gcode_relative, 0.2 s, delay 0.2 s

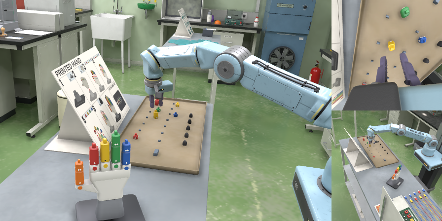R 698 -346 970, -2 -15 -99, -80 -59 10, 27. Base. Camera 465 857 1430, 14 -92 -37, -98 -17 7

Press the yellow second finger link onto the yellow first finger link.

G91 G1 X-1.0 Y-4.3 Z-20.5 A0.0 B0.0 C-0.2 S27.0
